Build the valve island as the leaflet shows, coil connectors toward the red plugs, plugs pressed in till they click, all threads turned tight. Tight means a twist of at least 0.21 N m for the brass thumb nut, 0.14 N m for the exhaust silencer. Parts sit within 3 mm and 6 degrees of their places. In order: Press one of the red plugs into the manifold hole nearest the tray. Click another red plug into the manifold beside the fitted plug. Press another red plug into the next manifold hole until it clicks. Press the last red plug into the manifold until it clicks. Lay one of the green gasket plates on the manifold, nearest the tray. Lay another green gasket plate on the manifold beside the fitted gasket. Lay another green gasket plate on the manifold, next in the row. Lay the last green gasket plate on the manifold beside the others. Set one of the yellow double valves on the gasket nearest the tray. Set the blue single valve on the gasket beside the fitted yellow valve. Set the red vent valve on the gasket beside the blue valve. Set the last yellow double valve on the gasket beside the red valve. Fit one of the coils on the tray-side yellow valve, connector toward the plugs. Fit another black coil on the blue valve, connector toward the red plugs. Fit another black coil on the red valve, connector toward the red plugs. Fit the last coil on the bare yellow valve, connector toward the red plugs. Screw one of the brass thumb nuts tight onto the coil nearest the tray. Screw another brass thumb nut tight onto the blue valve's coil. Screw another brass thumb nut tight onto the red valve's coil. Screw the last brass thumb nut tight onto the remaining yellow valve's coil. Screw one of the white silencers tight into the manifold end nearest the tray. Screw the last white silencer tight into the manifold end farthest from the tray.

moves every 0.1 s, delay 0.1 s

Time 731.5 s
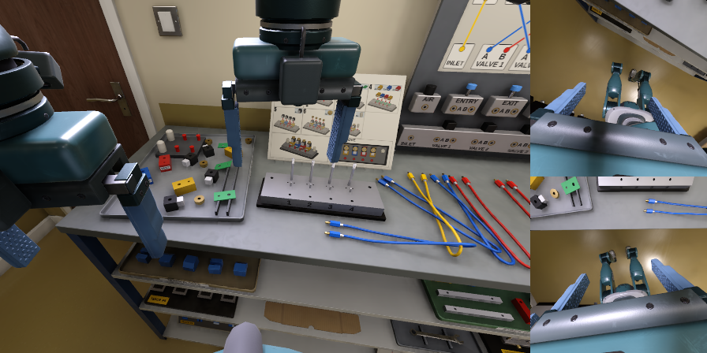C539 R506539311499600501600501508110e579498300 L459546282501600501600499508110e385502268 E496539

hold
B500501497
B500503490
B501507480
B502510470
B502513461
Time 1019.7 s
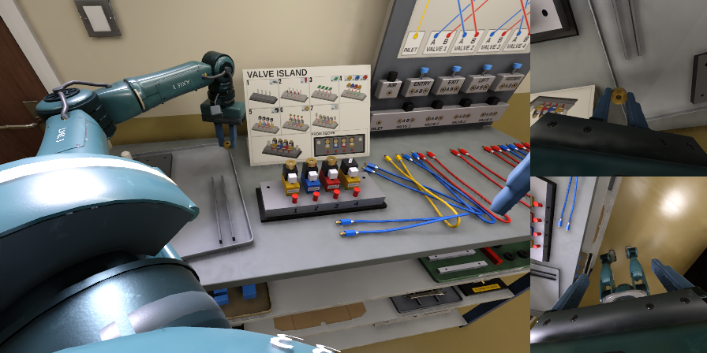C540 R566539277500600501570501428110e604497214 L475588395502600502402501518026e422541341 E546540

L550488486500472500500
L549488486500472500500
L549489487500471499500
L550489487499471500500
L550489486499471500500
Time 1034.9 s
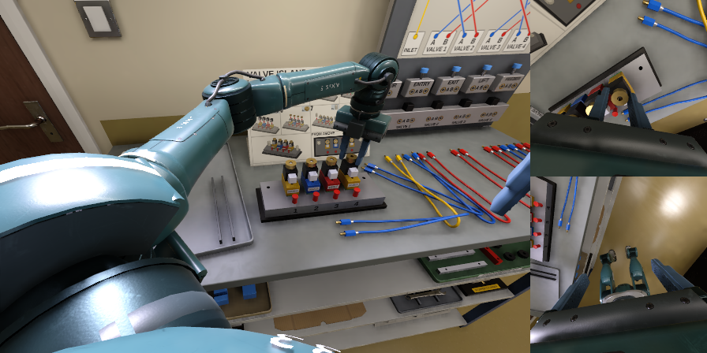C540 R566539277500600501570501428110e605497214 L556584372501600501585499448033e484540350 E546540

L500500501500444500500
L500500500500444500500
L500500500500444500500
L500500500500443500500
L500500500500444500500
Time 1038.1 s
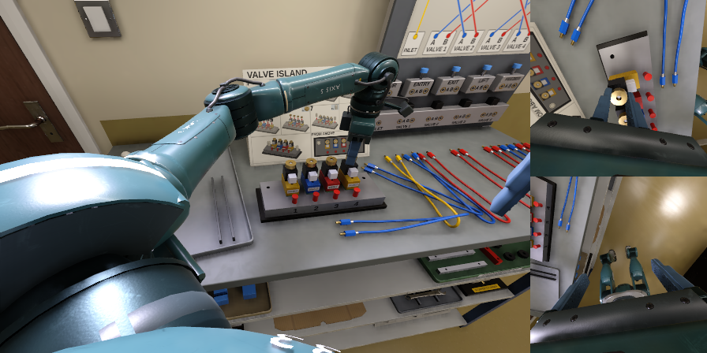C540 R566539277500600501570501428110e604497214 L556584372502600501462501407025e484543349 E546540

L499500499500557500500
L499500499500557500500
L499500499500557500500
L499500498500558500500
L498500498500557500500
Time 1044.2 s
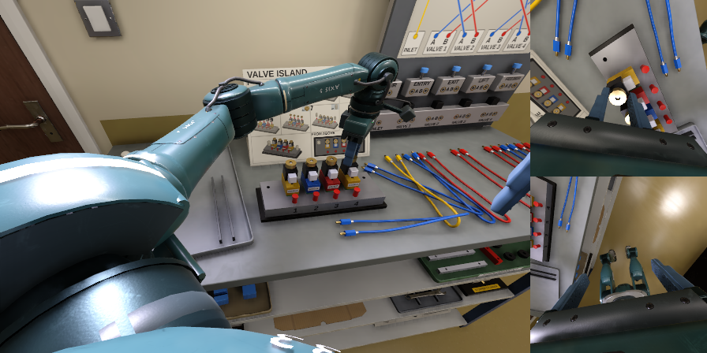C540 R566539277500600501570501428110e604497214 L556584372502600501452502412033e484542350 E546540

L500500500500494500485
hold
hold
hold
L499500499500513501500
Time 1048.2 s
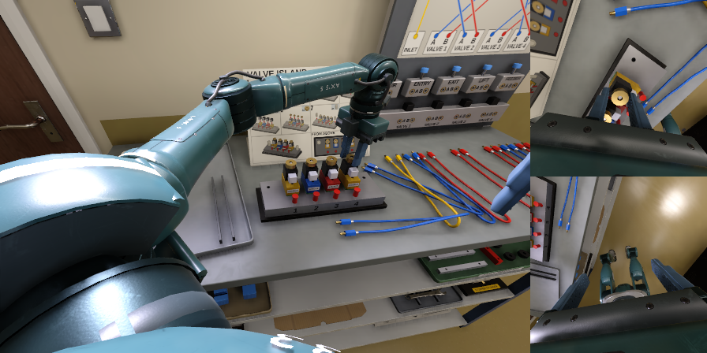C540 R566539277500600501570501428110e604497214 L556584372501600500546500411033e484540350 E546540

L500500500500455500500
L500500500500445500500
L500500500500443500500
L500500500500443500500
L500500500500443500500
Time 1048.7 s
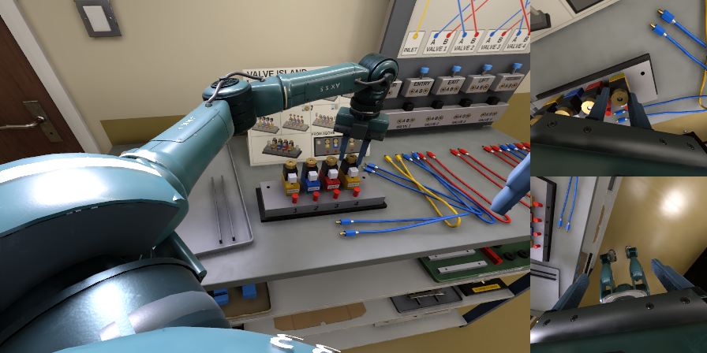C540 R566539277500600501570501428110e604497214 L556584372502600500595499468033e484540350 E546540

L500500500500443500500e499497501
L500500500500443500500
L500500500500443500500
L500500500500443500500
L500500500500443500500
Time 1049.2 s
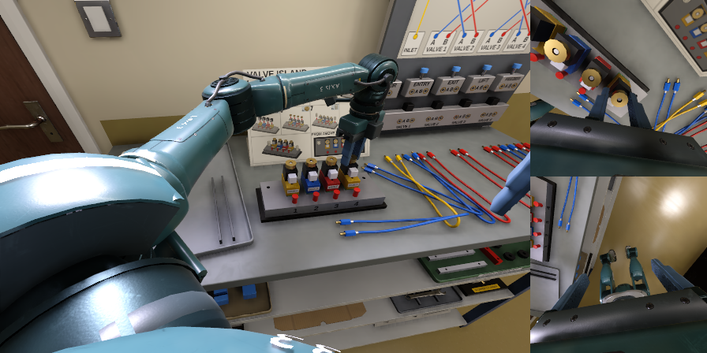C540 R566539277500600501570501428110e605497214 L556585372502600501573498568033e483540350 E546540

L500500500500443500500
L500500500500443500500
L500500500500443500500
L500500500500443500500
L500500500500443500500
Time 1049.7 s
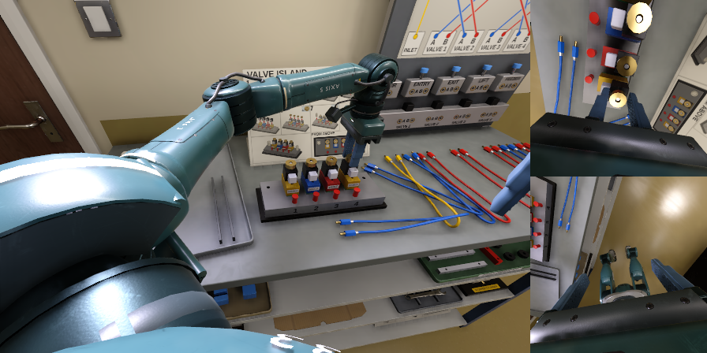C540 R566539277500600501570501428110e605497214 L556585372501600501475500597033e484541350 E546540

L500500500500443500500
L500500500500443500500
L500500500500443500500
L500500500500443500500
L500500500500443500500
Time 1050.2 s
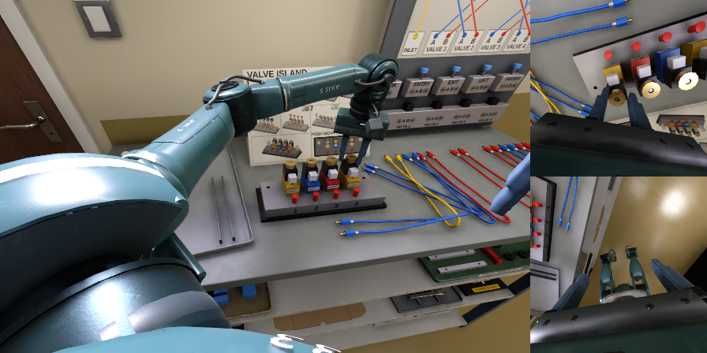C540 R566539277500600501570501428110e605497214 L556585372501600501403501525033e484541350 E546540

L500500500500447500500
L500500500500467500500
L500500500500489500485
hold
hold
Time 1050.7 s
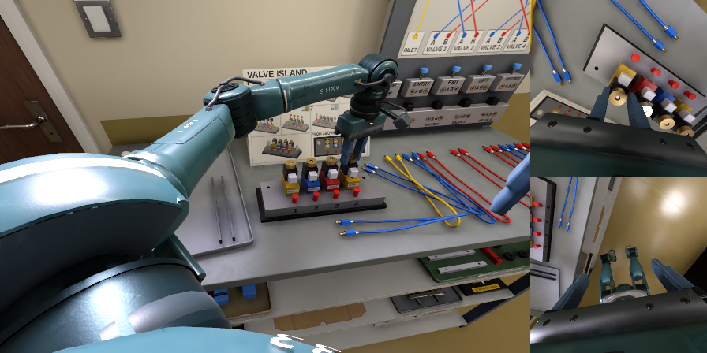C540 R566539277500600501570501428110e605497214 L556585372502600501411502454028e484542350 E546540

hold
L499500499499504500500
L499500499500524500500
L498501499500545500490
L498501499500556500500
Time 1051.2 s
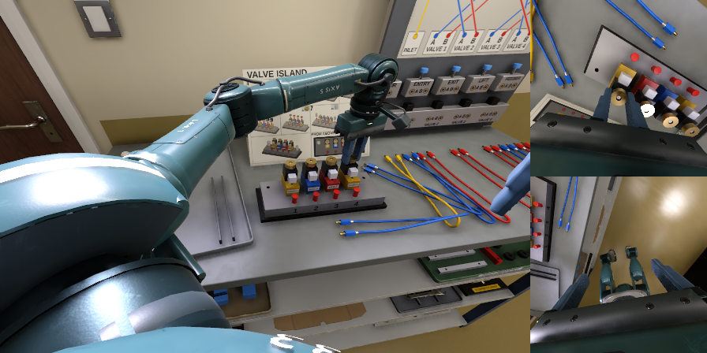C540 R566539277500600501570501428110e604497214 L556585372502600501405502468025e484542349 E546540

L498501499500558500500
L498501499500558500500
L498501499500558500500
L497501499501558500500
L497501499501558500500
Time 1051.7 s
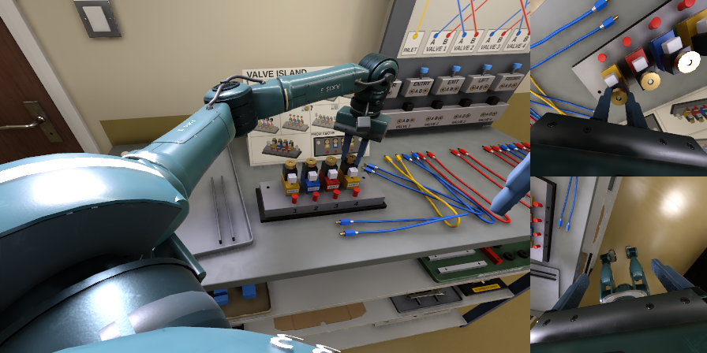C540 R566539277500600501570501428110e604497214 L556585372502600500425501566025e484541349 E546540

L497501499500558501500
L497501499500558501500
L497501500501558501500
L496501500501558501500
L497501500501558501500
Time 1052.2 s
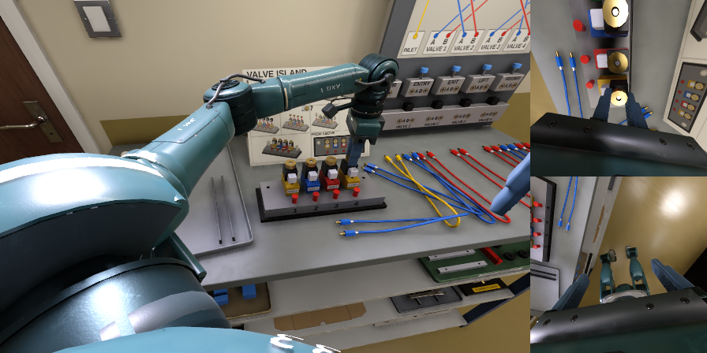C540 R566539277500600501570501428110e604497214 L557585372502600500522499597025e484541350 E546540

L497501500501558501500
L497501501501558500500
L497501501501558500500
L497501501501557500500
L497501501501557500500
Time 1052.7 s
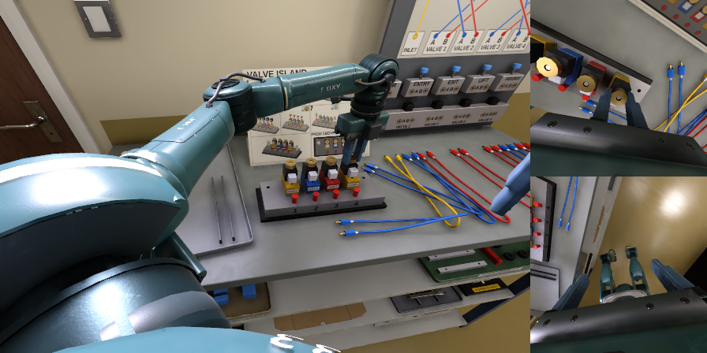C540 R566539277500600501570501428110e604497214 L556585371502600500596498527025e484540350 E546540

L498501501501558500500
L498501501501558500500
L498501501501558500500
L498501501500554500500
L499501501500534500500
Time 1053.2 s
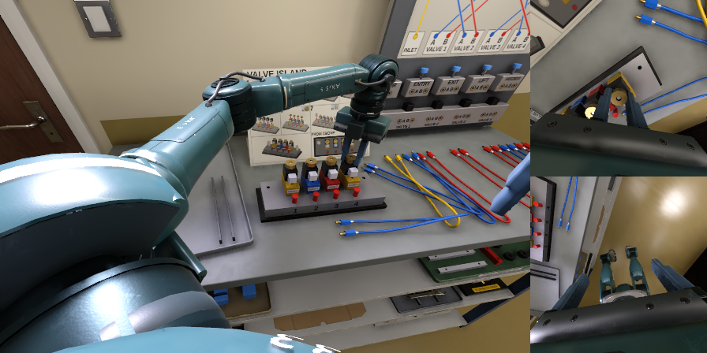C540 R566539277500600501570501428110e604497214 L556585371502600501570499429025e483540350 E546540

L499501501500513500500
L499501500500503500500
hold
L499501500500501500510
L499501500500500500508
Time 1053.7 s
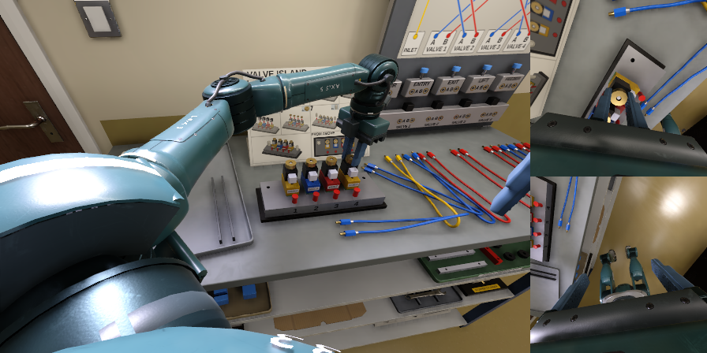C540 R566539277500600501570501428110e604497214 L556585372502600500546500411025e483540350 E546540

hold
hold
L500499500500497500500
L500499500500477500500
L500500500500455500500
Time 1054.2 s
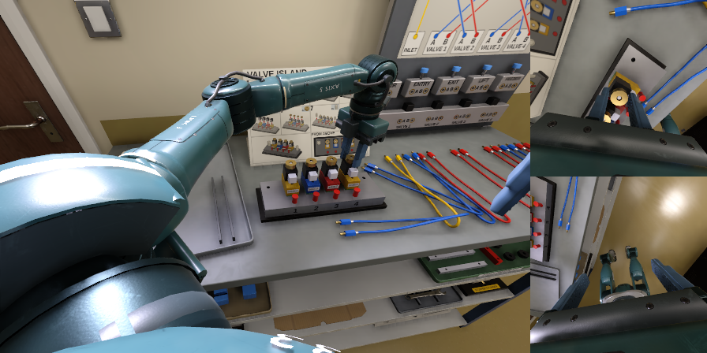C540 R566539277500600501570501428110e604497214 L556585371502600500547500412033e483540350 E546540

L500500500500445500500
L500500500500443500500
L500500500500443500500
L500501500500443500500
L500500500500443500500
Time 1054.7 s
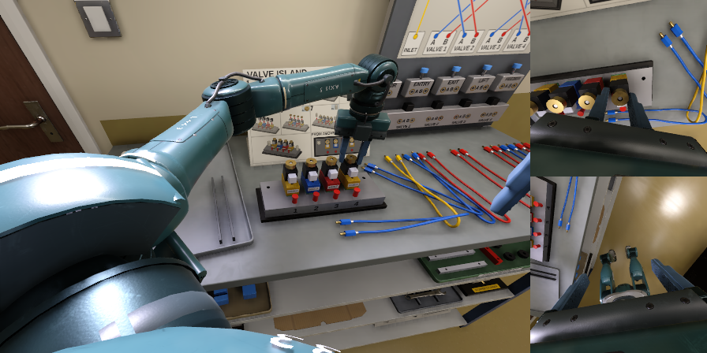C540 R566539277500600501570501428110e605497214 L556585372502600501599498489033e483540350 E546540

L500500500500443500500
L500500500499443500500e499498500
L500500500499443500500
L500500501500443500500
L500500500500443500500
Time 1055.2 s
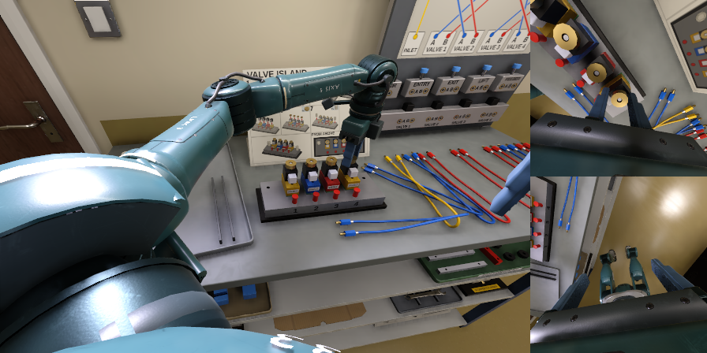C540 R566539277500600501570501428110e605497214 L556585372502600500557499582033e483540350 E546540

L500500500500443500500
L500500500500443500500
L500500500500443500500
L500500500500443500500
L500500500500443500500
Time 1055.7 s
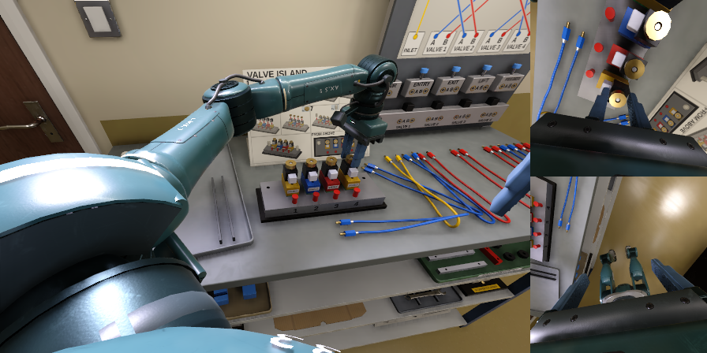C540 R566539277500600501570501428110e605497214 L556585372502600501456500590033e483541350 E546540

L500500500500443500500
L500500500500443500500
L500500500500443500500
L500500500500443500500
L500500500499447500500
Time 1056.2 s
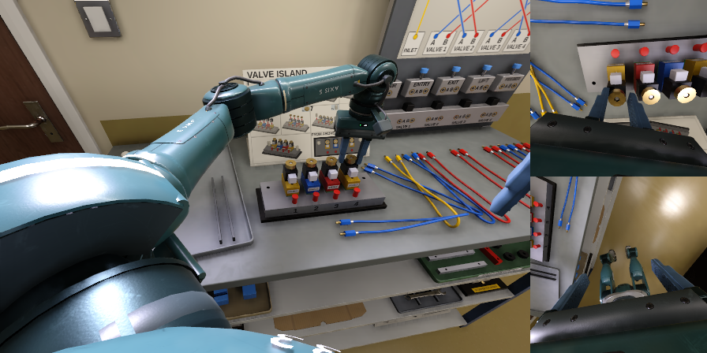C540 R566539277500600501570501428110e605497214 L556585372502600501400502504033e483542350 E546540

L500500500499467500500
L500500500500488500467
hold
hold
hold
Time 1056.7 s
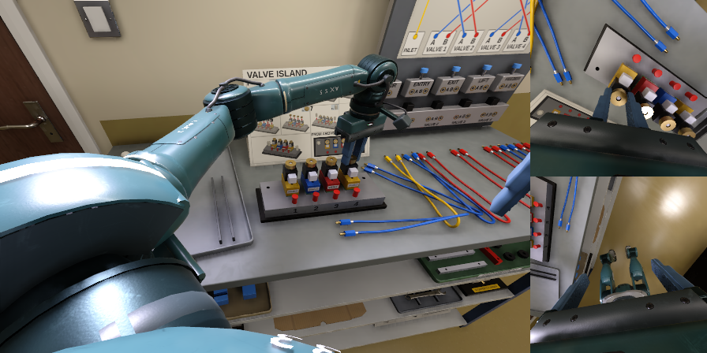C540 R566539277500600501570501428110e604497214 L556585372502600501411502454026e483543349 E546540

L498500499500505501500
L498500499500524501500
L498500499500545501500
L498500499500555501500
L498500499500557501500
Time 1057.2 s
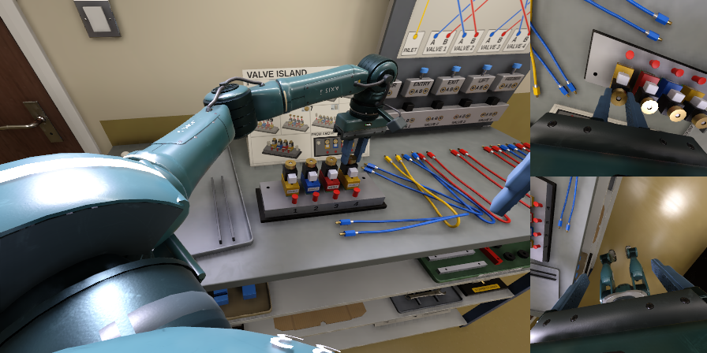C540 R566539277500600501570501428110e604497214 L556585372502600501401502486025e484542349 E546540

L498500499500557501500
L498500499501557500500
L497500499501558500500
L497500499501558501500
L497500499500557501500
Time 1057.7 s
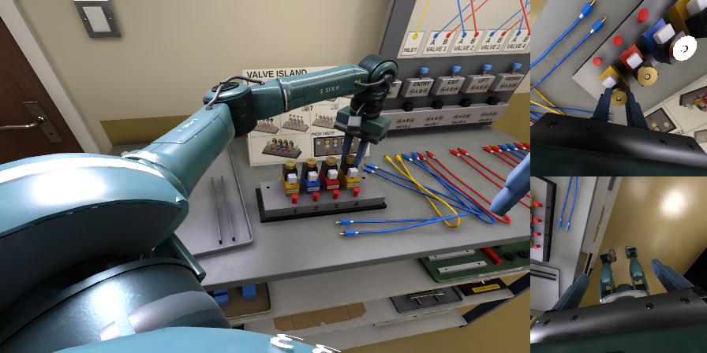C540 R566539277500600501570501428110e604497214 L556585372502600501439501579025e483542350 E546540

L497500499500557501500
L497500500501557501500
L497500500501558500500
L497500500501557500500
L497500500501557500500
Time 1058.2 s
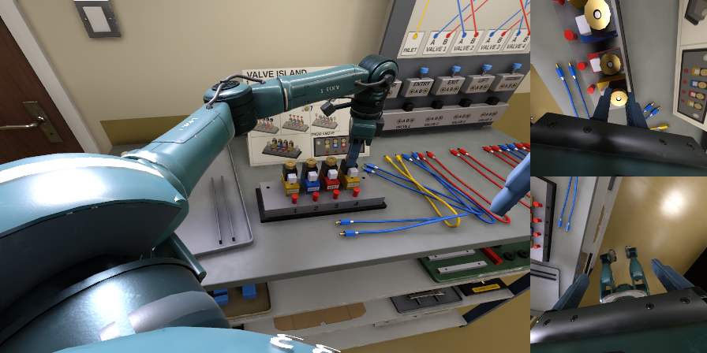C540 R566539277500600501570501428110e604497214 L556585371502600500539499592025e484541350 E546540

L497500500501557500500
L497500501501558500500
L497500501501558500500
L498500501501557500500
L498500501501557500500
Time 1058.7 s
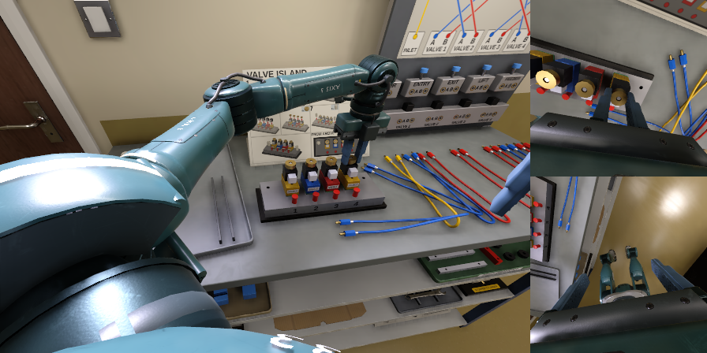C540 R566539277500600501570501428110e604497214 L556585371502600500599498510025e484541350 E546540

L498500501501553500500
L498500501501534500500
hold
hold
L498500501500503500500
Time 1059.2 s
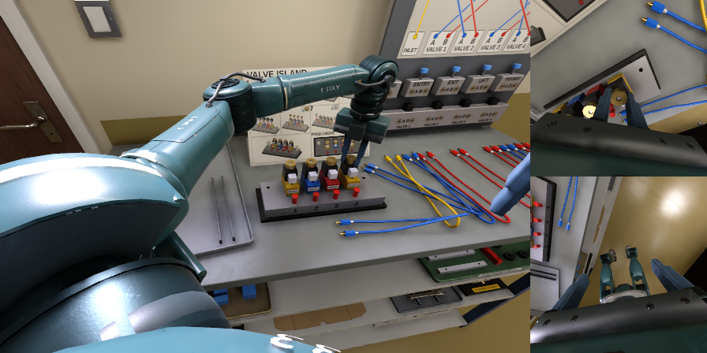C540 R566539277500600501570501428110e604497214 L556585371502600501583499444025e484540350 E546540

hold
hold
L498500501500502500510
hold
hold
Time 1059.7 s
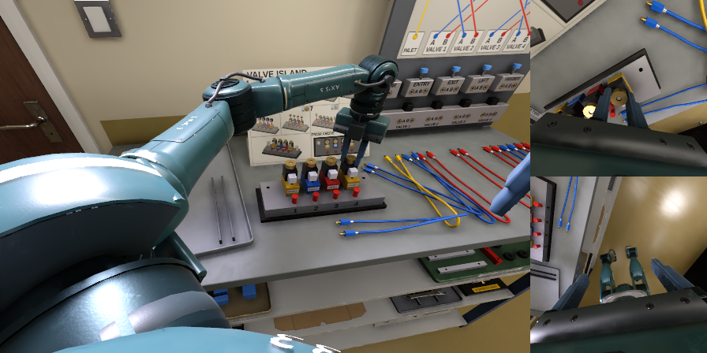C540 R566539277500600501570501428110e604497214 L556585372502600501582499443031e483540350 E546540

hold
hold
hold
L500489500
L499478500
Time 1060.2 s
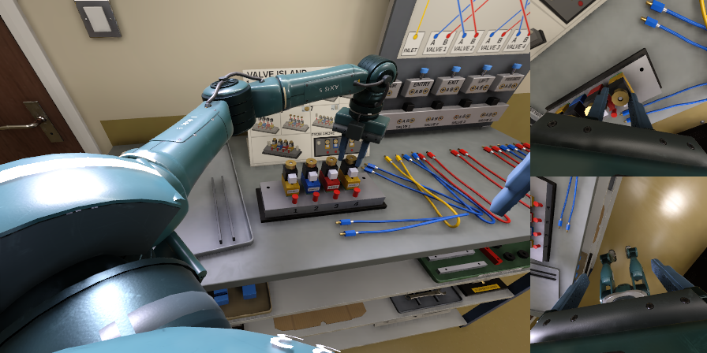C540 R566539277500600501570501428110e605497214 L556585372502600500582499442035e483540350 E546540

L494475500500495500500
L485479500500489500505
L469485502500479500500
L456492503500471500500
L449499503500466500500
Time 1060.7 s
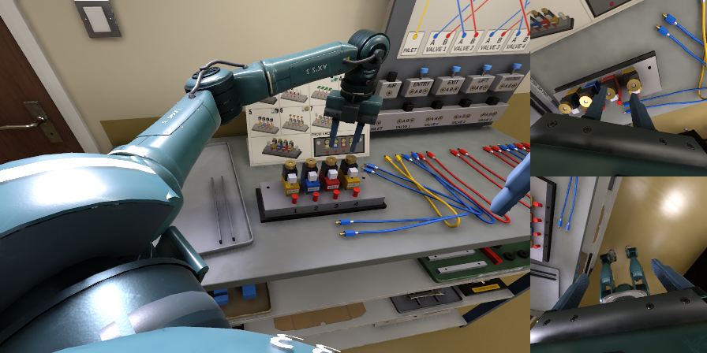C540 R566539277500600501570501428110e604497214 L546574372502600501593499463040e477536351 E546540

L447504503499464500500
L446506503499464500500e449503498
L446505503500464501500e451499494
L447505503500463501500
L448505503499463500500
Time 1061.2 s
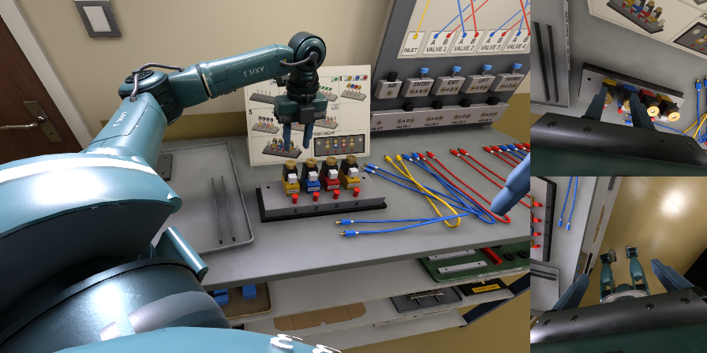C540 R566539277500600501570501428110e605497214 L517576374502600502596498529040e449537351 E546540

L447506503499464500500
L446506503500464500500
L446505503500464500500
L447505503499464500500
L448505503499464501500
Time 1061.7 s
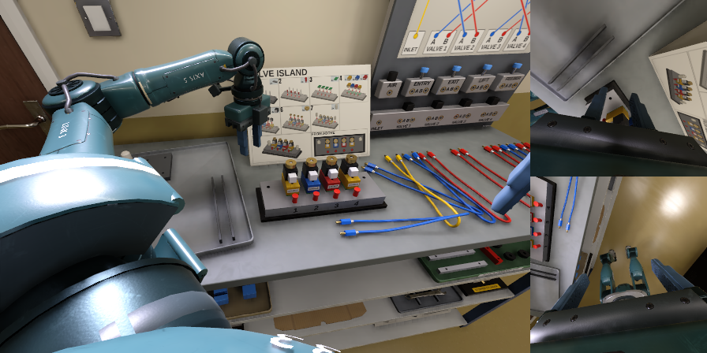C540 R566538277500600501570501428110e604497214 L488579376502600501555498583040e423539342 E546540

L447505503500464501500
L447505503500464500500
L447505503500464500500
L447505503500464500500
L447505503500464500500
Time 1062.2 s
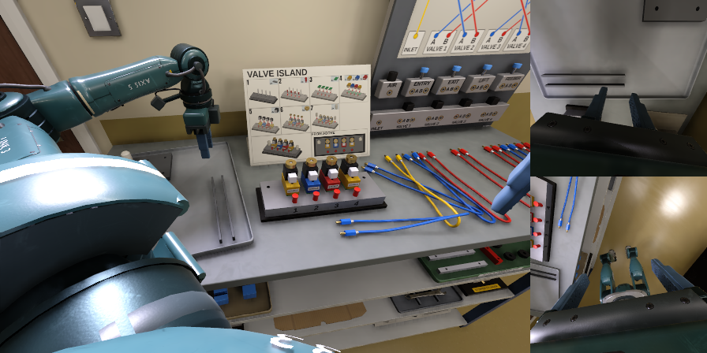C540 R566538277500600501570501428110e604497214 L459582377502600501490499599040e405538327 E546540

L447505503500464500500e481500475
L447505503500464500500e484501476
L447506503500464500500e487500479
L447506503500464501500e489501481
L447505503500464501500
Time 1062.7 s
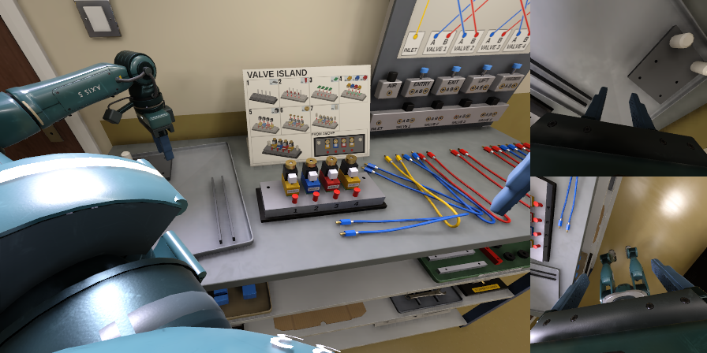C540 R566539277500600501570501428110e605497214 L430586379502600501429500570040e395538313 E546540

L447505503500464500500
L448505503500465500500
L450506503500467500500
L457509503500471501500e498503496
L465512502500476501500
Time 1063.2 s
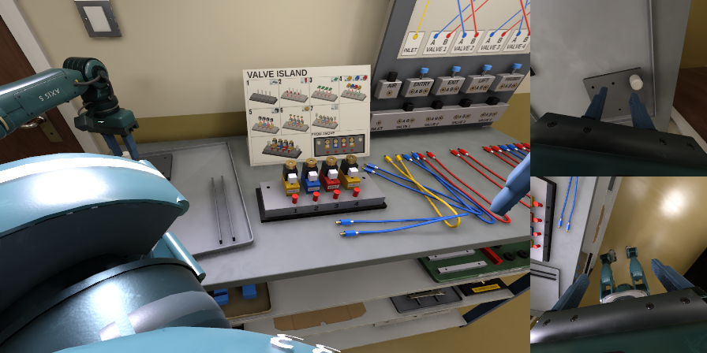C540 R566539277500600501570501428110e605497214 L402589381502600501401502512040e392538306 E546540

L480513502500486500500
L492513501500495500500
L499509501
L500503500500500501500
hold
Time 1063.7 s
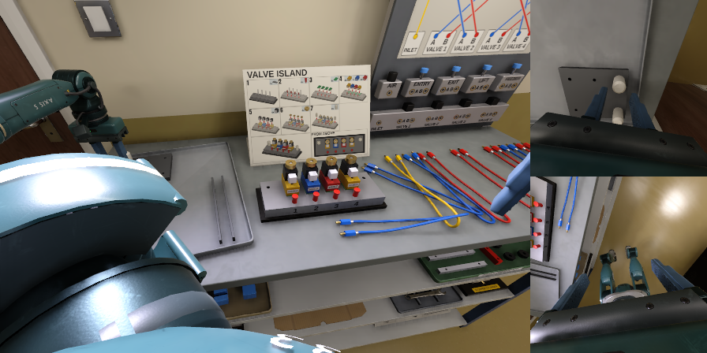C540 R566539277500600501570501428110e605497214 L394595382502600501400502494040e392539306 E546540

hold
L501502497
L501506495501500500500
L501512496
L500516498
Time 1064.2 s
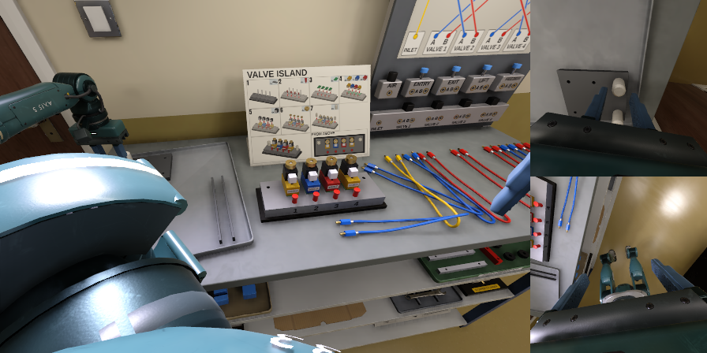C540 R566539277500600501570501428110e605497214 L394597380501600502400501493040e391539304 E546540

L500515500
L500512500
L501507500
hold
hold
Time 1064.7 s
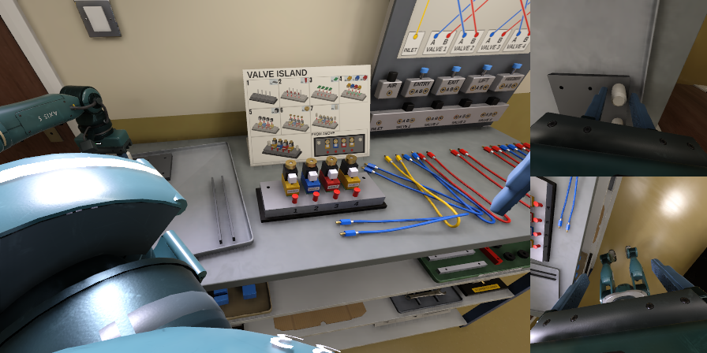C540 R566539277500600501570501428110e605497214 L395603380501600502400501493040e391539304 E546540

L500500500500500500460
hold
hold
hold
hold
hold
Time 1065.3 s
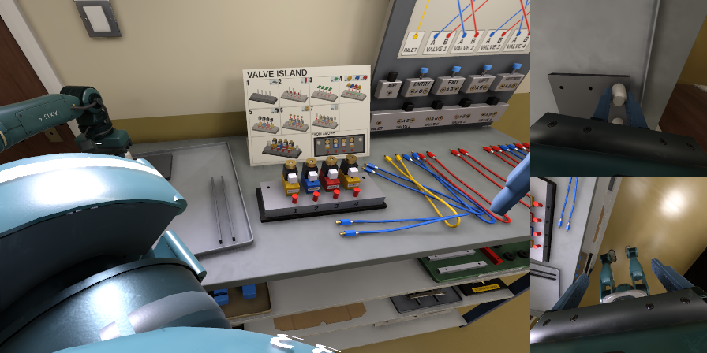C540 R566539277500600501570501428110e605497214 L395603380501600502400501493025e391539304 E546540

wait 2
L501489500500499500500
L505478499500498500500e499500498
L518473497500494500500
L532474495500489500500
L543479493499485500500
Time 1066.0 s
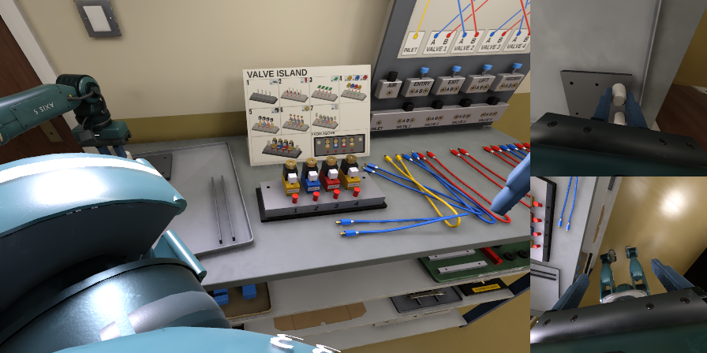C540 R566539277500600501570501428110e605497214 L398595380501600502401501489024e391539303 E546540

L550484492499483499500
L553487492500482499500e503502508
L553488492500482500500e505504512
L553488492500481500500
L553489492499481499500
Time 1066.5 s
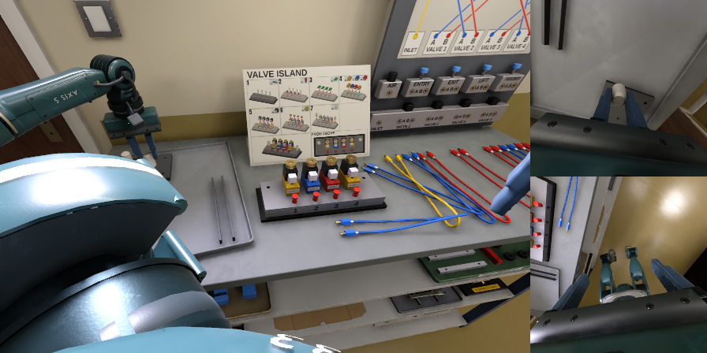C540 R566539277500600501570501428110e605497214 L425586375501600502409502459024e392538306 E546540

L553489492499482499500
L553489492500482499500
L553488492500481500500
L554488492500481500500
L554488492500481499500
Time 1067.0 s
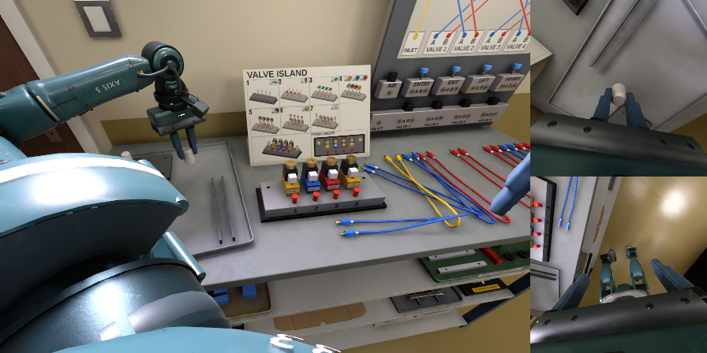C540 R566539277500600501570501428110e605497214 L454579371501600502428502430024e399538319 E546540

L553489492500481499500
L553489492500481499500
L553489493500482500500
L552490493500482500500
L549492493500482499500
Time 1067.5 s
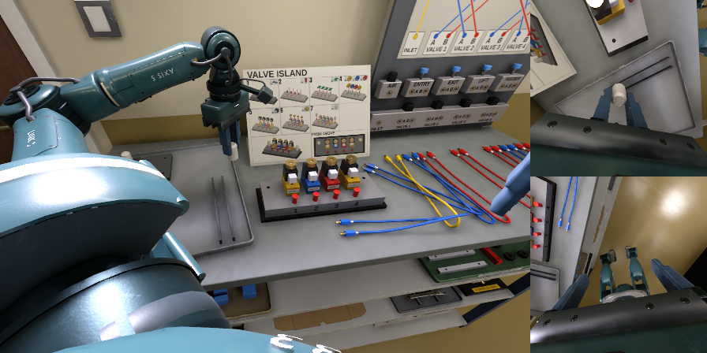C540 R566539277500600501570501428110e605497214 L483573366501600502457502410024e416539336 E546540

L540499494500486499500e532498517
L531506495500489499500e524497511
L517516497500494500500
L506524499500498500500
L501530500
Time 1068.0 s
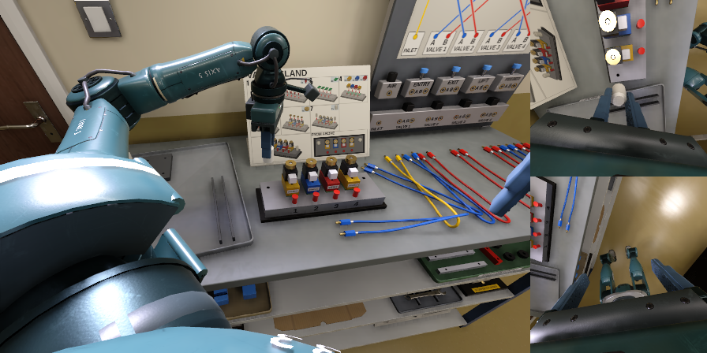C540 R566539277500600501570501428110e604498214 L502574363501600501479502402024e430539345 E546540

L499532501
L499530500
L500525500
L500515500
hold
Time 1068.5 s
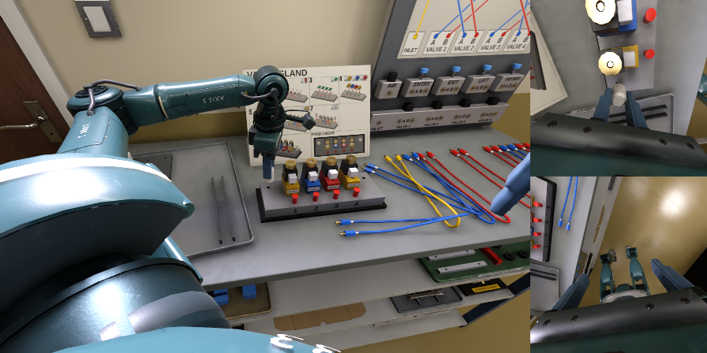C540 R566539277500600501570501428110e605497214 L503590363501600501479501402024e429542345 E546540

hold
hold
L500503501
L499508502
L499510501499500500500
L500509500
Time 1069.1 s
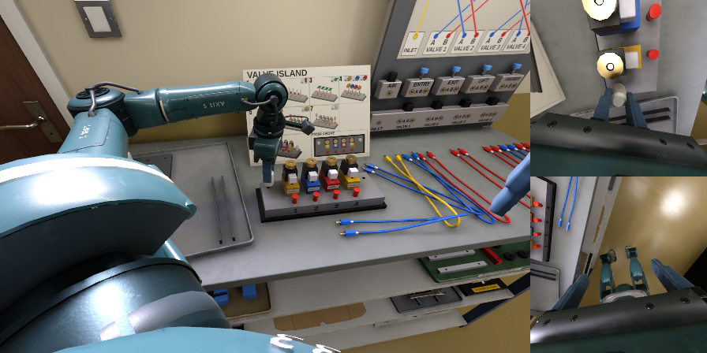C540 R566539277500600501570501428110e605497214 L502593364501600501479502402024e429543344 E546540

L500505500
hold
hold
L500502499500524499500
L500502500500548499500
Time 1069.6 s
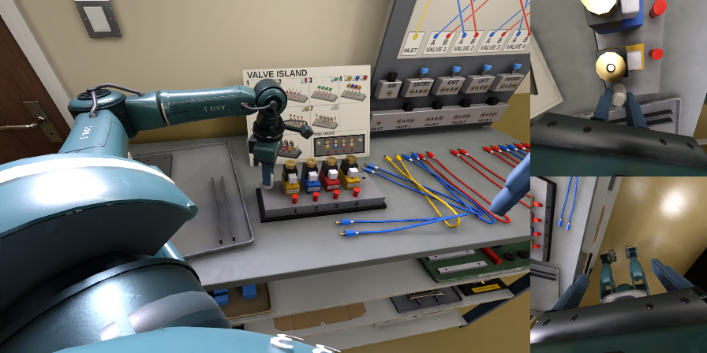C540 R566539277500600501570501428110e605497214 L502595364501600501475501403024e429543344 E546540

L501502500500557500500
L501502499500558500500
L501502499500559499500
L501502499500559500500e498497500
L501502499500558500500
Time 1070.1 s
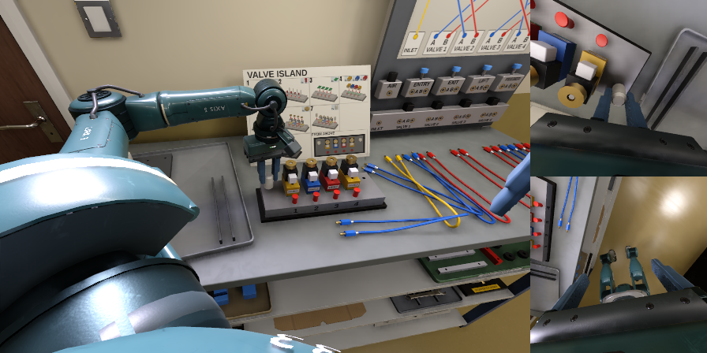C540 R566539277500600501570501428110e605497214 L502595364501600501403502475024e429544344 E546540

L501502499500558500500
L501502499500559500500
L500502499500559500500
L500502499500559500500
L500502499500558500500
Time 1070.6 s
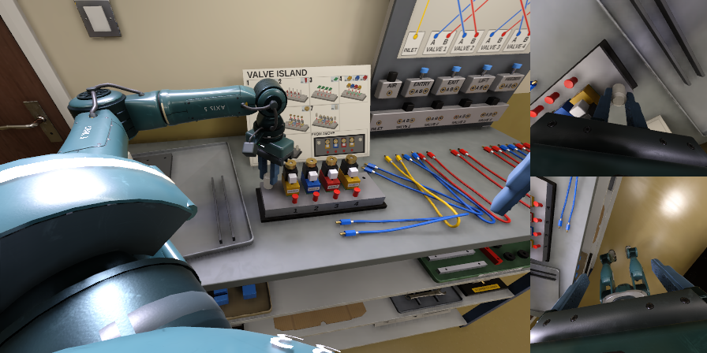C540 R566539277500600501570501428110e605497214 L502595364502600501432500573024e429543344 E546540

L500502499500558500500
L500502499500559500500e499498500
L500502499500559500500
L500502499500558500500
L500502499500558500500
